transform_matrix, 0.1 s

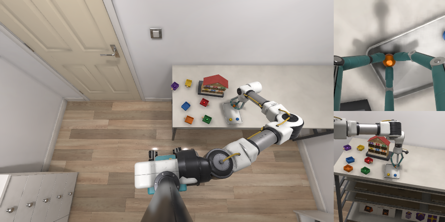R 461 -624 19, 0 0 -100, -58 82 0, 18, tips 0 -15 198, 13 7 199, -14 8 199. Base. Camera 31 -18 1152, 36 -3 -93, -9 -100 -1
matrix: -0.817 -0.577 -0.002 0.461 -0.577 0.817 -0.001 -0.624 0.002 0.000 -1.000 0.019; gripper: 0.018; thumb: 0.000 -0.015 0.198; index: 0.013 0.007 0.199; middle: -0.014 0.008 0.199
base: 0.000 0.000 0.000

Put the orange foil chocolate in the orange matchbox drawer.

matrix: -0.816 -0.577 -0.002 0.461 -0.577 0.816 -0.001 -0.624 0.002 0.000 -1.000 0.019; gripper: 0.003; thumb: 0.000 -0.010 0.197; index: 0.005 0.003 0.196; middle: -0.006 0.004 0.196
